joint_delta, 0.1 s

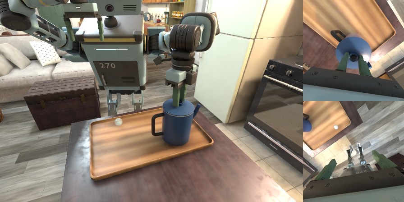R joints 146 17 -73 96 -56 111 -91, 361 -44 1247, 0 0 -100, 0 -100 0, 110. L joints 146 43 -118 81 -68 87 82, 567 317 1071, 1 0 -100, -76 64 -1, 29. Torso joints 423. Base. Camera 1040 225 1358, -85 -1 -52, -1 100 0

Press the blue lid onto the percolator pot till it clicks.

R501497499494499502497500 L488503497506495485500471 T499 B500500500
